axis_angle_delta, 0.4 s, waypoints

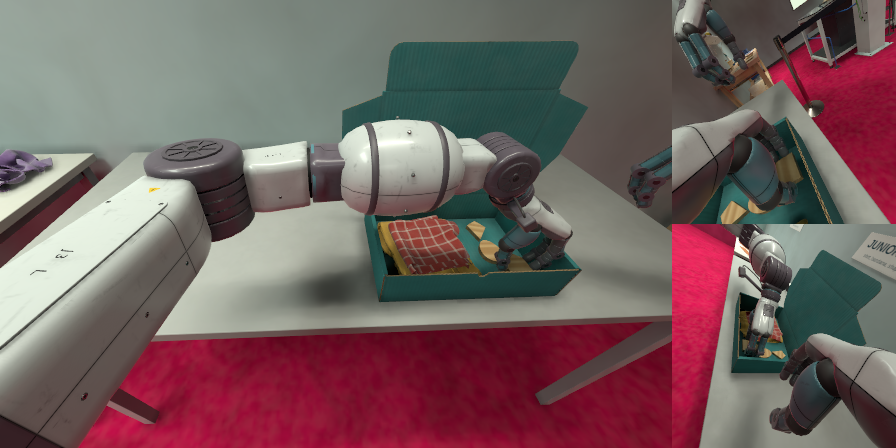R 565 -635 206, 0 0 -100, 58 81 0, 50, tips 21 23 153, 30 93 155, 6 93 154. L 568 -420 63, -2 -3 -100, 2 100 -3, 44, tips 22 -27 153, 30 -91 154, 6 -91 154. Base. Head -5 42. Camera 248 -7 490, 74 -7 -67, -9 -100 0

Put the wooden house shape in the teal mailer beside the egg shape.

right position: 0.0 0.0 0.0; gripper: 5.0; thumb: 0.0 0.0 0.0; index: 0.0 0.0 0.0
left position: -0.1 0.1 -2.6; rotation: 0.60 -0.64 -0.48 0.4; gripper: 2.9; thumb: 0.1 -0.7 -0.1; index: 0.0 0.4 -0.1; middle: 0.0 0.2 -0.1
base: 0.0 0.0 0.0
head: -0.1 -0.1
